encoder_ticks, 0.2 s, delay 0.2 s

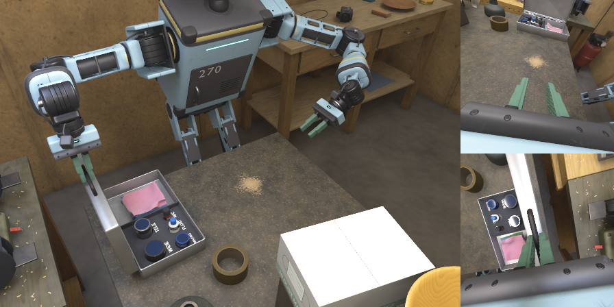R joints 133 85 -94 88 90 -91 3, 459 -592 275, 25 0 -97, 1 -100 0, 10. L joints 90 58 -83 104 -45 46 -74, 470 139 147, 0 -88 -47, -100 0 0, 34. Torso joints 439. Base. Camera 1237 -621 930, -66 38 -65, 50 86 0
3560,3013,975,3053,3075,1009,2083,10,3072,2711,1109,3229,1531,2571,1207,34,439,0,0,2048

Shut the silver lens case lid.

3552,3008,990,3135,3075,1004,2177,7,3071,2711,1109,3228,1531,2572,1206,34,439,0,0,2048
